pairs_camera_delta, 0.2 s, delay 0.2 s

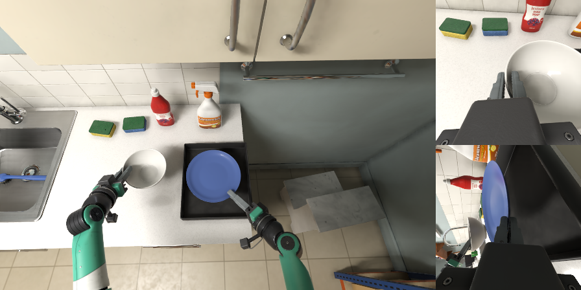R 48 173 723, -59 -41 69, 28 70 65, 3. L -323 87 729, 0 -39 92, 99 -14 -6, 11. Base. Head 0 63. Camera 1724, 0 -45 -89

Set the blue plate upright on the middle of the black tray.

R: position x=-1 y=-1 z=-1 rotation rx=+0.5 ry=-0.4 rz=+0.2 grip=-3 | L: position x=-1 y=-1 z=-1 rotation rx=+0.1 ry=+0.3 rz=-0.2 grip=-11 | base forward=+4 left=-27 turn_left=+1.2 | head pan=+0.2 tilt=+0.1
